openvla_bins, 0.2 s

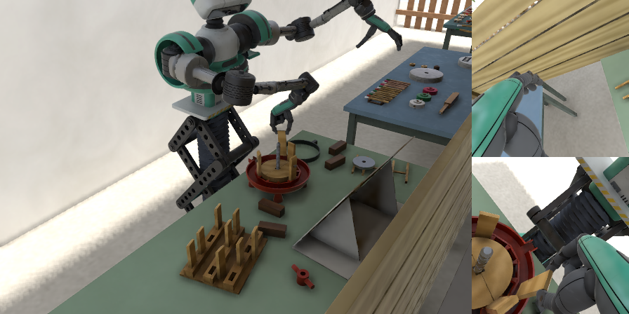R 177 -100 1593, 10 86 50, -94 -7 32, 14, tips 15 26 124, 16 66 125, 6 45 62, -10 42 56, -22 42 51. L 575 -435 1656, 3 85 52, -95 -14 28, 96, tips 15 32 111, 21 -125 111, 4 -125 113, -12 -126 108, -30 -122 88. Base. Camera 1695, -3 -86 -52

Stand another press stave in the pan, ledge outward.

127 134 125 127 130 126 0 128 128 128 128 128 128 128 128 128 128 128 128 128 128 128 128 128 128 128 128 128 255 128 128 128 128 128 128 128 128 128 128 128 128 128 128 128 128 128 128
